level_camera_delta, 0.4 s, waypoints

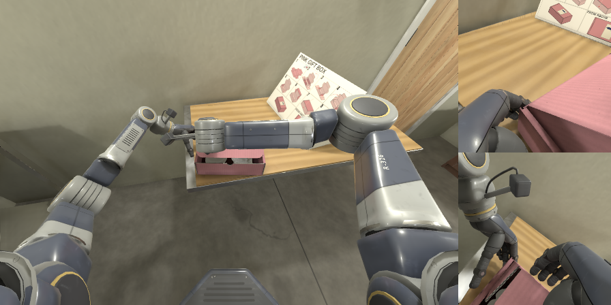R -81 429 427, -4 97 24, -15 -24 96, 60, tips 15 5 124, 21 81 126, 4 81 125, -12 81 122, -28 82 109. L -129 537 502, 55 75 -38, -39 -17 -90, 96, tips 15 12 123, 21 -106 124, 4 -106 125, -13 -107 122, -28 -104 102. Base. Head 0 49. Camera 1364, 0 75 66, 100 0 0

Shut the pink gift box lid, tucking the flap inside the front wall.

R501504507521500503440t503541492i499478495m500488497r500493500l500493500 L500500501500500500500t500500500i500500500m500500500r500500500l500501500 B500500500 E503500
